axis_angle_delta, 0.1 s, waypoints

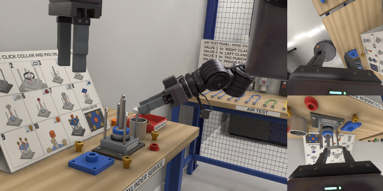R 411 -62 143, 79 36 -50, -41 91 0, 48. L 378 276 292, 0 0 -100, 88 -48 0, 62. Base. Camera 27 678 358, 45 -87 -21, -88 -48 8

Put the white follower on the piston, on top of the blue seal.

right position: 3.2 -0.2 5.2; rotation: -0.01 -0.01 1.00 10.6; gripper: 3.8
left position: 0.0 0.1 0.0; rotation: 0.18 0.95 0.24 0.1
base: 0.0 0.0 0.0
